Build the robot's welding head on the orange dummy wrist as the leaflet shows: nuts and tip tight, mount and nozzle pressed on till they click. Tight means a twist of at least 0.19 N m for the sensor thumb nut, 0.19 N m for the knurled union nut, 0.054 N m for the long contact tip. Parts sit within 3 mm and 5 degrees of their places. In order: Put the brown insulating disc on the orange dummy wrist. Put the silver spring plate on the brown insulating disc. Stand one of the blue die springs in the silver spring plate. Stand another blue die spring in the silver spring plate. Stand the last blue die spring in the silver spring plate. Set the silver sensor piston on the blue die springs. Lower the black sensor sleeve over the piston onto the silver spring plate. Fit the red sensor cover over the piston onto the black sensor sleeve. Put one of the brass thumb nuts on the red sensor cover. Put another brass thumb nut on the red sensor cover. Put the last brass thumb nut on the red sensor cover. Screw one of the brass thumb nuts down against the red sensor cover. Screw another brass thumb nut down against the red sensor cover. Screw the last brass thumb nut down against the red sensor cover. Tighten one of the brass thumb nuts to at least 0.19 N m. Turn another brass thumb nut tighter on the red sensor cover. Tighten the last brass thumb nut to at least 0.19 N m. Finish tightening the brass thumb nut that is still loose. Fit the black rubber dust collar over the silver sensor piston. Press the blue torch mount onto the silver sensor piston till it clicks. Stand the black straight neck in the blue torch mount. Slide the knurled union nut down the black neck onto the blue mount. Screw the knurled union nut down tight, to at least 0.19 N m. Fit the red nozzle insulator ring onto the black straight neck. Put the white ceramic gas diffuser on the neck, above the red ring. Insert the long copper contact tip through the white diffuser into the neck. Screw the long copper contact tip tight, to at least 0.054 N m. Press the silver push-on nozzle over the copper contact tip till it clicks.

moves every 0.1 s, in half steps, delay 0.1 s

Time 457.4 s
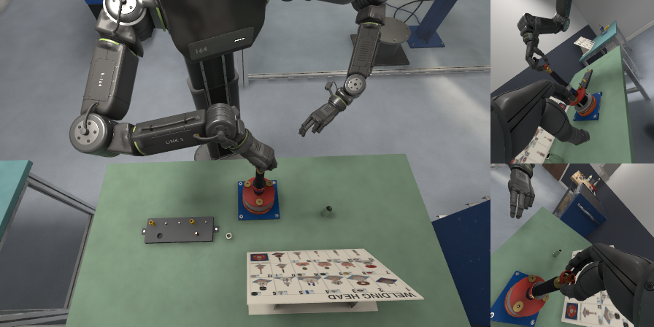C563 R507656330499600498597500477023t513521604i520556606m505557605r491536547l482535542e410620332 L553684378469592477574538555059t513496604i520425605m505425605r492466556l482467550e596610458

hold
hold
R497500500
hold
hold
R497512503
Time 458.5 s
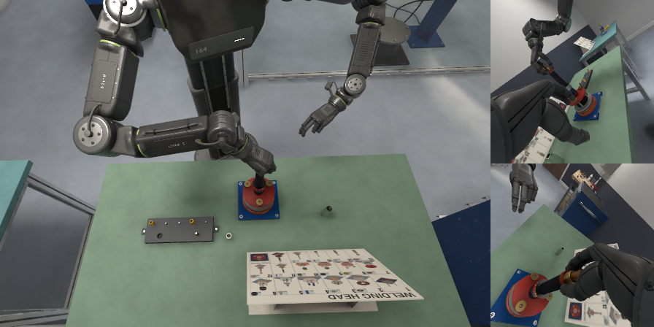C563 R507663330499600498597501477023t512520604i520556606m506557605r491536547l482535542e410623333 L553684378469592477574538555059t513496604i520425605m505425605r492466556l482467550e596610458

hold
hold
Rt502510498i499494498m499495498
R497500500t501503500i500498500m500498500
Rt500499500i500501500m500501500
Rt500499500i500502500m500502500
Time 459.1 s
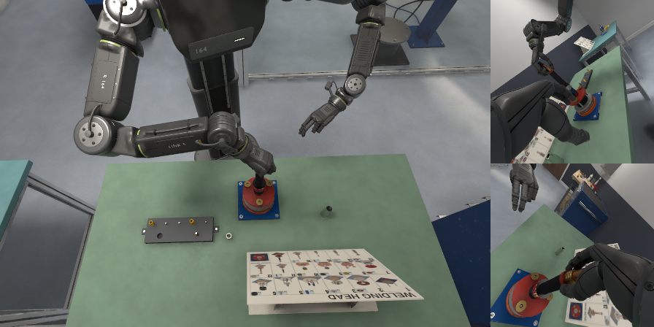C563 R507663330499600498597500477025t513519605i520556606m506557606r491536547l482535542e410623333 L553684378469592477574538555059t513496604i520425605m505425605r492466556l482467550e596610458

Rt500499500i500502500m500502500
Rt500498500i500503500m500503500
Rt500495500i500507500m500506500r500499501l500500501
Rt500494500i500508500m500507500r500498503l500499503
Rt500496500m500505500r500499505l501498505
Rl500499503
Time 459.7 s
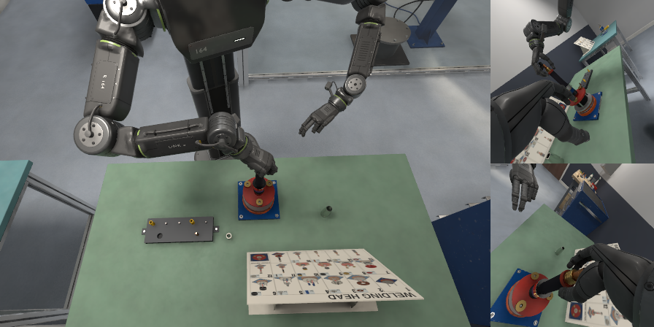C563 R507663330499600498597501477039t513514605i520565606m506565606r491534549l481534544e410623333 L553684378469592477574538555059t513496604i520425605m505425605r492466556l482467550e596610458

Rr500500502
Rr500500502l500500501
hold
Rl501500501
Rr500500502l501500501
Rl500500501
Rr500500502l500500501
Rl500500501
hold
R498494501l501500501
R497476503
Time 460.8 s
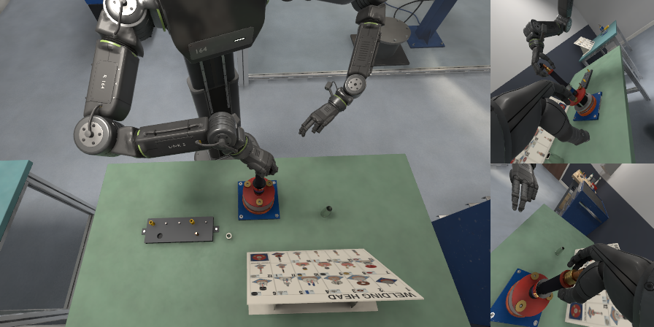C563 R507663330499600498597501477041t513512605i520566606m506566606r491534555l482533549e410623333 L553684378469592477574538555059t513496604i520425605m505425605r492466556l482467550e596610458

R498454504
R497432503i500499500
R498420501t500503500i500496500m500497500
R498422491t500504499i499497499m499498499
R497440479t501509499i499495499m499495499r500500498l500500499e503464485
